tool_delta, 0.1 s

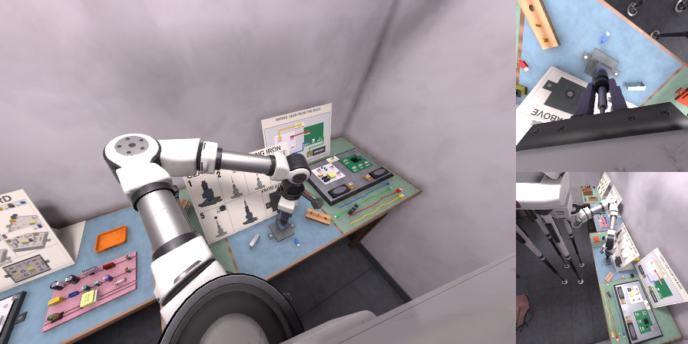R 100 544 327, -1 100 0, -37 -1 -93, 26. Base. Camera 682, 0 71 70, 100 0 0

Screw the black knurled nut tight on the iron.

R500498500500500551474 B500500500
